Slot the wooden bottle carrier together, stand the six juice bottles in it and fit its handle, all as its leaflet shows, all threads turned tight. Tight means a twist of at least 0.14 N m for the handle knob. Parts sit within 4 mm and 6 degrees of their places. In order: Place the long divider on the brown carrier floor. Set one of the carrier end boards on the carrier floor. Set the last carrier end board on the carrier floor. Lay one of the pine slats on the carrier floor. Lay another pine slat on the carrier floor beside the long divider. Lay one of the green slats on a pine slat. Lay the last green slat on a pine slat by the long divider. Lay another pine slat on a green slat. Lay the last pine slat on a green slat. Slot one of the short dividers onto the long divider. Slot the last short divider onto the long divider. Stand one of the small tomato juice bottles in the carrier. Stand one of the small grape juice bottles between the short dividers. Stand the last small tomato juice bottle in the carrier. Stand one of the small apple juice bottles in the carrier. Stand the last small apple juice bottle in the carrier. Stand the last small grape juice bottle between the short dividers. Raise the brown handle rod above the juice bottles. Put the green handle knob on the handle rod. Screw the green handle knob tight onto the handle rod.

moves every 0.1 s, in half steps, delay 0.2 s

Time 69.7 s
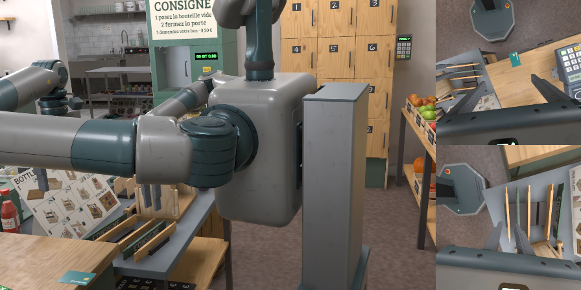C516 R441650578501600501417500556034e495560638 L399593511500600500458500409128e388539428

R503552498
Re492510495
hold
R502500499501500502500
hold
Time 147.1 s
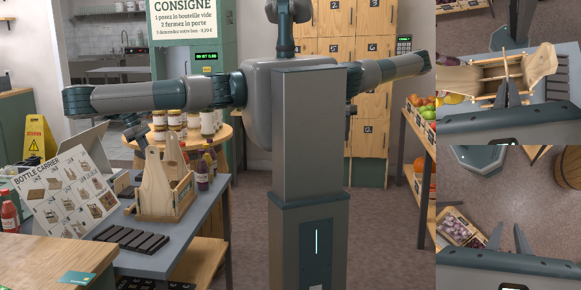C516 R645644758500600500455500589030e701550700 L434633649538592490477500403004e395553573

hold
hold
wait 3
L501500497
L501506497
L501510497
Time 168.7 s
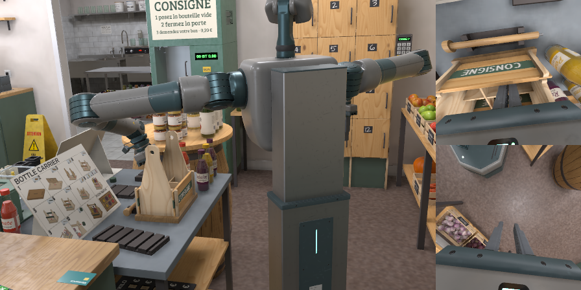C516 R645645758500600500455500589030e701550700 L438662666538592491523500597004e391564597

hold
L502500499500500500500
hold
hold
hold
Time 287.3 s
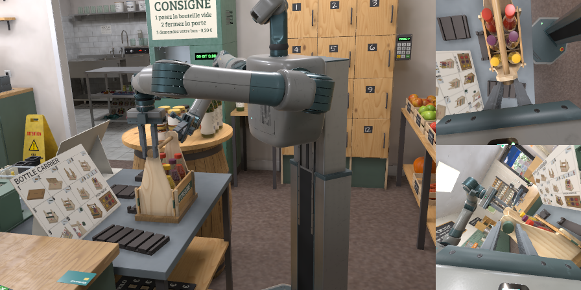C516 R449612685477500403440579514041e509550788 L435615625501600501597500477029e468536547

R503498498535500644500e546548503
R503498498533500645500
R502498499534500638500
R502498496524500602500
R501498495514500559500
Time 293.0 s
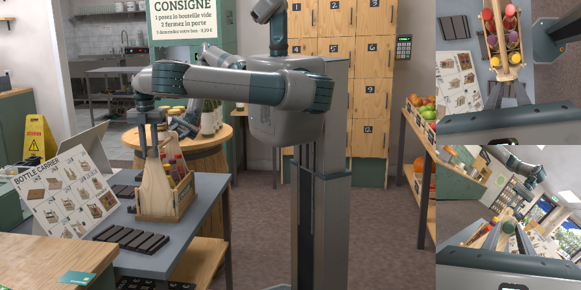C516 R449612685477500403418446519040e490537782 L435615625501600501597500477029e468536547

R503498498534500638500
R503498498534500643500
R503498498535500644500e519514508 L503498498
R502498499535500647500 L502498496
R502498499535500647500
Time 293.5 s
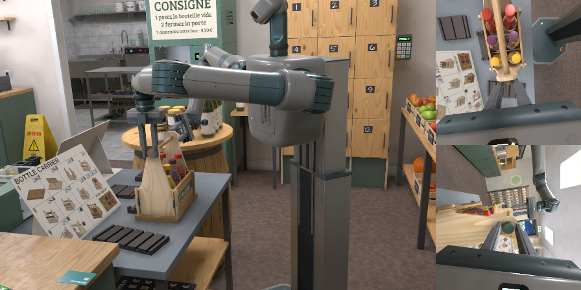C516 R449612685477500403491400502040e492539783 L435615625501600501597500477029e468536547

R503498501535500647500 L502498496
R504498500536500646500
R503496498536500646500
R503496498536502646500
R503498498535500647500
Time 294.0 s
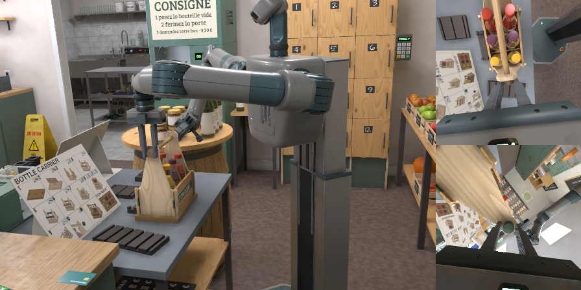C516 R449612685477500403578440482040e495541785 L434615625501600501597500477029e468536547

R502498499535500647500e519518508
R502500499536500646500
R502498499536502646500
R504498500536500646500
R503498498535500647500
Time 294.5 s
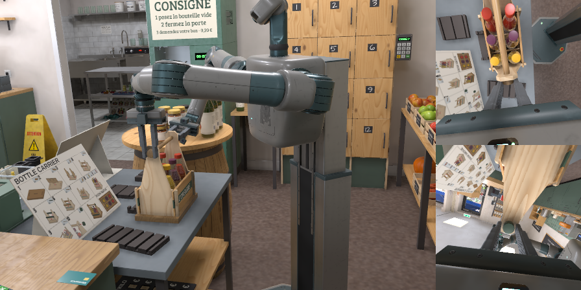C516 R448612685477500403590538479040e499543786 L434615625501600501597500477029e468536547

R502498499535500647500
R502498499535500647500e523522507
R503498501536500646500
R504498500536500646500
R503498498536500646500
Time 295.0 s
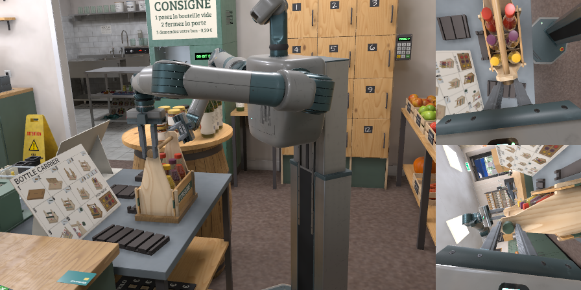C516 R448612685477500403515599496040e504546787 L434615625501600501597500477029e469536547

R503498498535500647500
R502498499533500645500
R502498499533500645500e536536509
R502498499535500647500
R503498498535500647500
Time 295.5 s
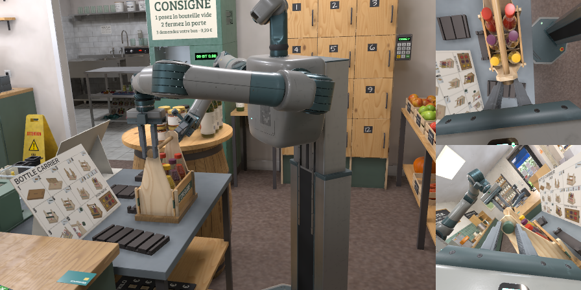C516 R448612685477500403426565518040e510551789 L434615625501600501597500477029e468536547

R503498498536500646500
R503498498534502638500
R504498500526500601500
R504498500514500559500
hold
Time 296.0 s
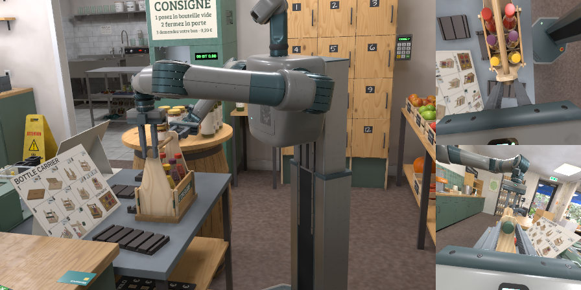C516 R449612685476500403406474523040e519560789 L435615625501600501597500477029e468536547

hold
R502498499
R502498499500500500460
hold
hold
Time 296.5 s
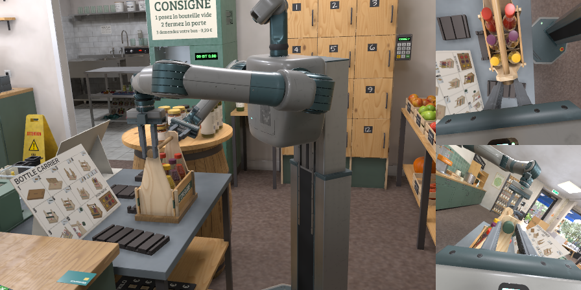C516 R449612685477500403410463522038e520561789 L434615625501600501597500477029e468536547

hold
R502498499499500494500
R502498499490500457500
R502498499478500413500
R503498498471500378500
R503498498466500362500
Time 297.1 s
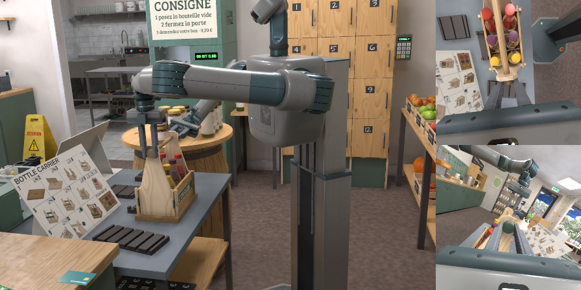C516 R449612685477500403404481523031e518559789 L435615625501600501597500477029e468536547

R503498498466500357500
R503498498465500356500
R502498499465500356500
R502498499464500354500
R502498499465500353500
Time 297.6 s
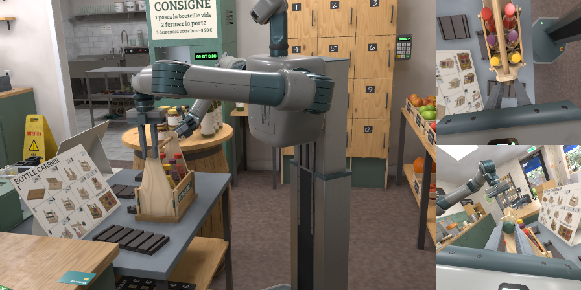C516 R449612685477500403432572516031e509550788 L435615625501600501597500477029e468536547

R503498501465500353500e473482493
R503498501465500353500
R504498500465500356500
R503498498465500356500
R503498498465500356500
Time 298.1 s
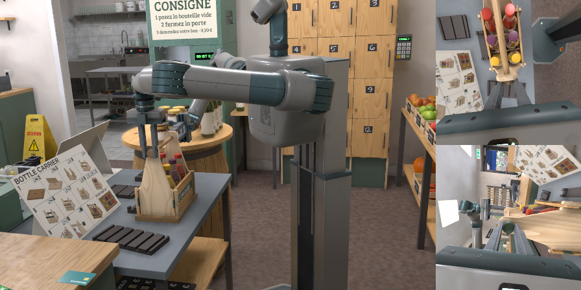C516 R449612685477500403525597494031e503546787 L435615625501600501597500477029e468536547

R502498499465500353500
R503498501465500353500
R503498501465500353500
R503498501464500354500e484492496
R503498501464500354500
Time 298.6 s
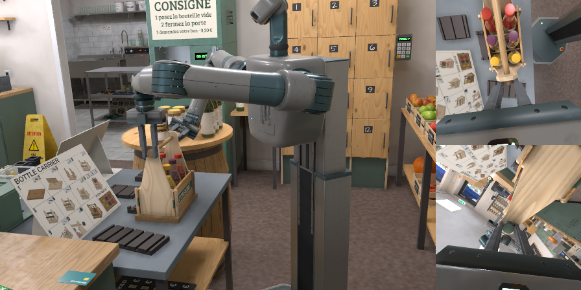C516 R449612685477500403593529478031e498542786 L435615625501600501597500477029e468536547

R503498501465500356500
R503498501467500355500
R502498499465500353500
R503498498465500353500
R504498500465500353500
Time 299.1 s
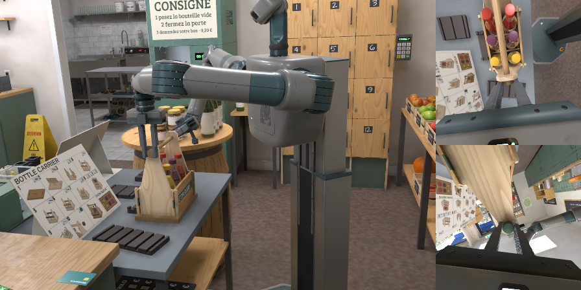C516 R449612685477500403573433483031e495541784 L435615625501600501597500477029e468536547

R503498501465500353500
R503498501465500356500
R503498501465500356500e488496496
R503498501465500356500
R503498501465500353500
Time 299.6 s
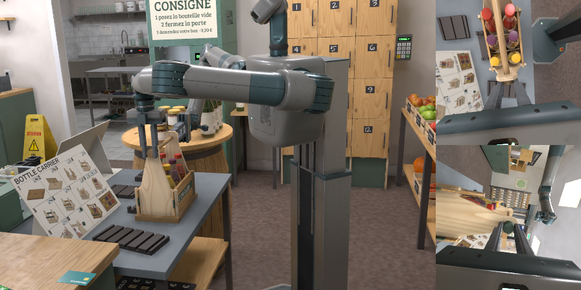C516 R449612685477500403482402504031e491539783 L435615625501600501597500477029e468536547

R503498501467500359500
R504498500476500398500
R504498500486500441500
hold
hold
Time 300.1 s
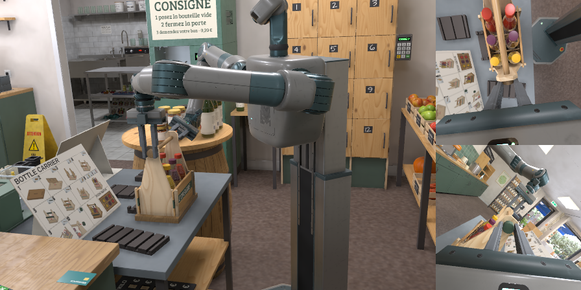C516 R449612685477500403417448520031e489537782 L435615625501600501597499477029e468536547

hold
hold
R503498501501500502510
R503498501501500502509
hold
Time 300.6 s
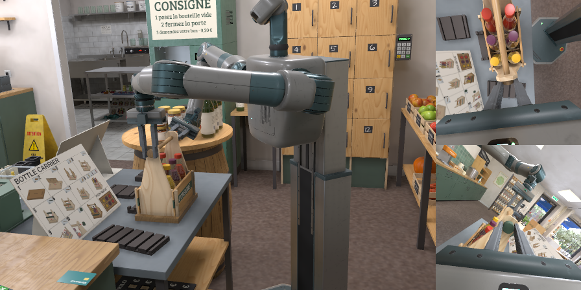C516 R449612685477500403415452520041e489537782 L434615625501600501597500477029e469536547

hold
R503498498502500508500
R503498498511500545500
R503498498520500588500
R502498499529500622500
R502498499533500637500
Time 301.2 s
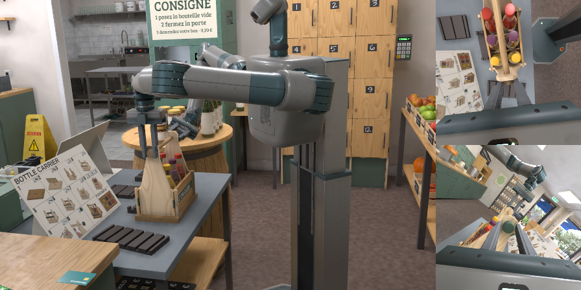C516 R449612685477500403421442519040e490537782 L434615625501600501597500477029e468536547

R502498499534500643500
R503498498535500644500e520512509
R503498498536500646500
R503496498536500646500
R503498498535500647500
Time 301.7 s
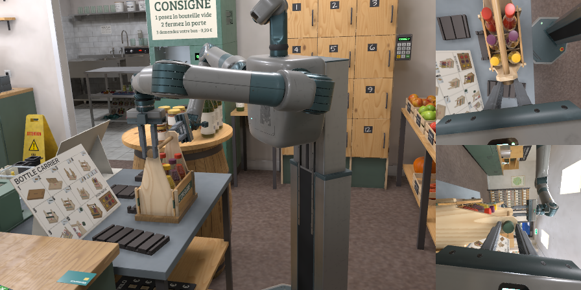C516 R449612685477500403501400500040e493539784 L434615625501600501597500477029e468536547

R503498498535500647500
R502498499535500647500
R502498499536502646500
R503498501536502646500
R504498500536500646500e520516507
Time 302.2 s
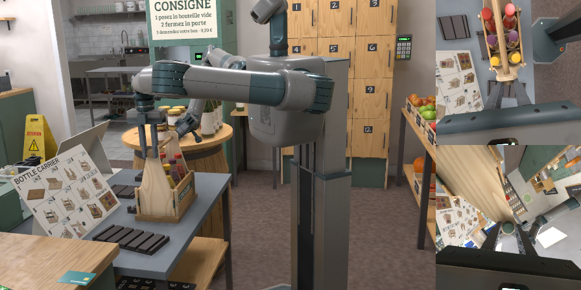C516 R449612685477499403584449480040e496541785 L434615625501600501597500477029e468536547

R504498500536500646500
R502498499536500646500
R503498498535500647500
R503498498535500647500
R502498499535500647500
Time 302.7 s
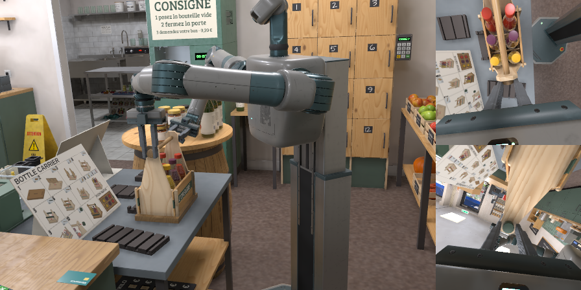C516 R449612685477500403586547480040e500543786 L435615625501600501597500477029e468536547

R502498499536500646500e526518508
R502498499536502646500
R503498498535502647500
R503498498535500647500
R503498498535500647500
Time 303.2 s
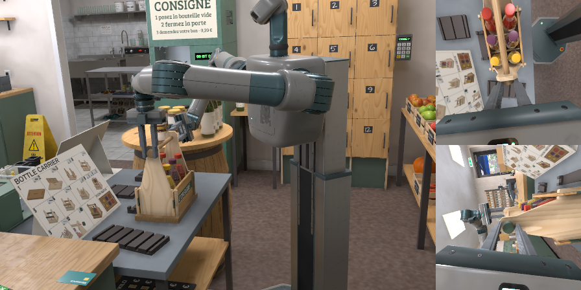C516 R448612685477500403506600499040e505547787 L434615625501600501597500477029e468536547

R502498499536500646500e532532507
R503498501536500646500
R503498501536500646500
R504498500536500646500
R503498498536500646500
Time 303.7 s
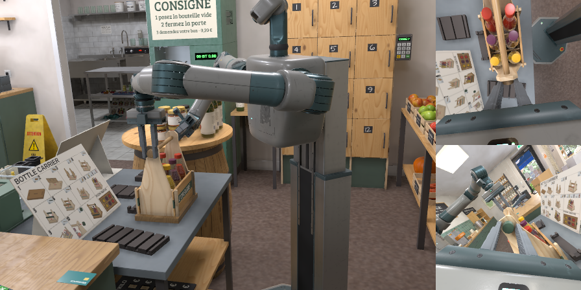C516 R448612685477500403420556519040e511552789 L434615625501600501597500477029e468536547

R503498498534500638500
R501498497524500602500
hold
hold
R502498499502500508500
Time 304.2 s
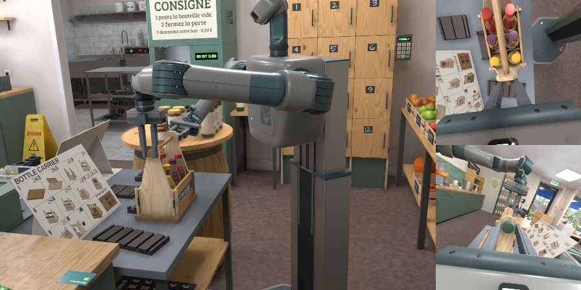C516 R449612685476500403408469522040e519560789 L435615625501600501597500477029e469536547

hold
R503498498500500500460
R503498498500500500500
hold
hold
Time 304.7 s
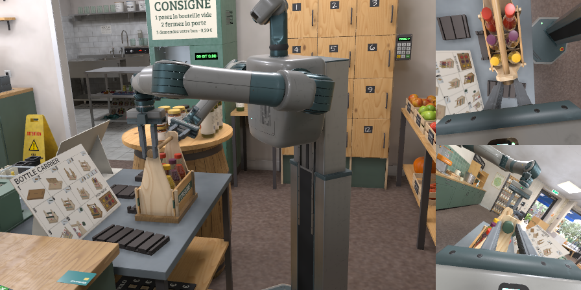C516 R448612685477500403410463522031e519560789 L435615625501600501597500477029e468536547

R503498498499500494500
R503498498490500457500
R503498498479500415500
R502496499471500382500
R502498499466500366500
R502496499466500362500
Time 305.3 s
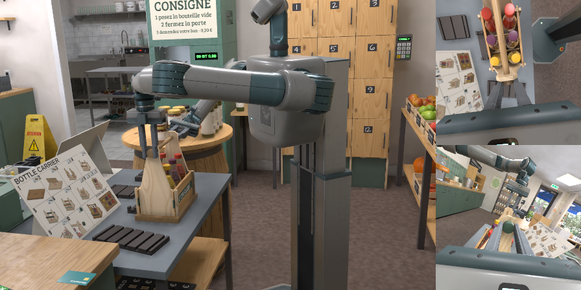C516 R449612685476500403403489524031e515556789 L435615625501600501597499477029e468536547

R503498498465500360500
R503498498464500358500
R503498498464500358500
R502498499466500357500e471480494
R502498499466500357500
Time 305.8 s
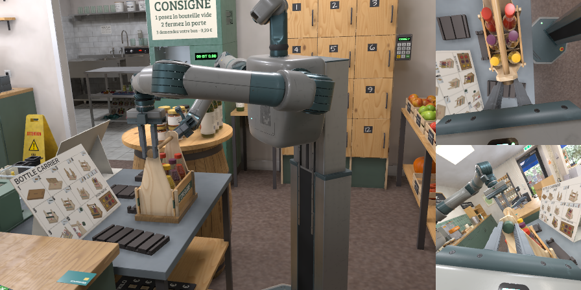C516 R449612684476500403437576515031e507549788 L435615625501600501597500477029e468536547

R502498499466500357500
R503498501464500358500
R502498499465500360500
R502498499465500360500
R502498499466500357500
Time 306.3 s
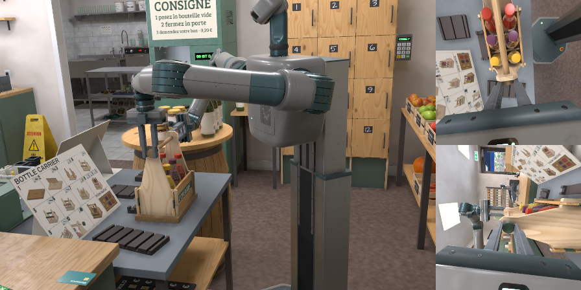C516 R448612684477500403528596493031e502545787 L435615625501600501597500477029e468536547

R502498499466500357500
R503498501466500357500
R502498499464500358500e484494496
R502498499464500358500
R502498499466500357500
